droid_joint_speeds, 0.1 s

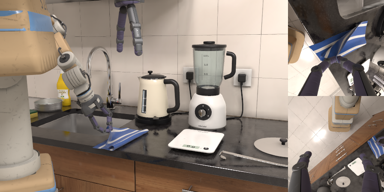R joints 124 5 -99 115 -69 28 112, 282 -70 1247, 0 0 -100, 0 100 0, 126, tips 0 -74 146, 0 74 147. L joints 46 57 -108 115 -5 -61 -50, 313 324 927, 49 8 -87, 77 44 46, 0, tips 0 9 148, 0 -4 147. Torso joints 718. Camera 70 -765 1280, 33 92 -20, 94 -34 -2

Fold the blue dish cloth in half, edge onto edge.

[0.00, 0.00, 0.00, 0.00, 0.00, 0.00, 0.00, 0.00, 0.000, 0.000, 0.000, 0.000, 0.000, 0.000, 0.37, -0.08, 0.50, -0.11, -1.66, 0.44, 0.52, 1.00, 0.000, 0.000, 0.000, 0.000, 0.000, 0.000, 0.000]
